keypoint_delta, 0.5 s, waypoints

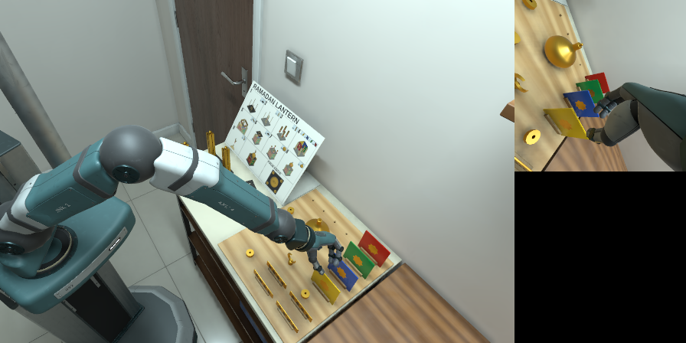R 213 795 393, 30 87 -40, 80 0 60, 31, tips 14 24 124, 24 69 125, 6 70 125. Base. Camera 943, 2 73 68, 100 -3 0

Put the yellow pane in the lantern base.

R499499501496500496504500502t500500500i500501500m500500500 B517500498
